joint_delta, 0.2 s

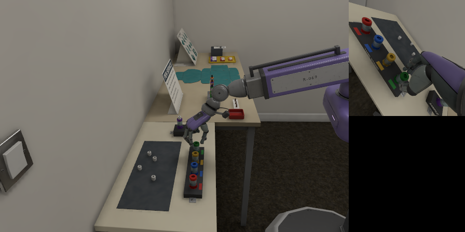R joints -7 76 37 21 -44 -36, 635 127 66, 0 -2 -100, 85 53 -1, 32, tips 15 24 122, 24 71 123, 7 71 123, -9 31 79, -18 32 70. Torso joints 697. Base. Camera 423 1030 671, 28 -84 -46, -96 -29 -6

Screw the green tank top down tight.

R542510541650334154500t500500500i500500500r500500499l500500501 B500500500
